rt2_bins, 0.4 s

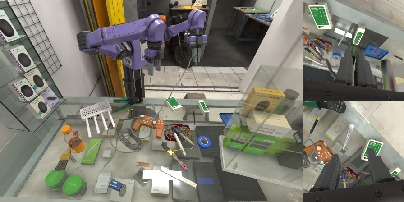R 445 -287 1242, 0 0 -100, -9 100 0, 50. L 549 -50 1254, 35 -24 -91, 57 82 0, 10. Base. Camera 884 -758 1608, -52 53 -67, 72 70 -1

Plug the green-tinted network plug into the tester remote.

0 127 128 128 128 128 128 119 128 127 128 128 128 128 254 128 128 149
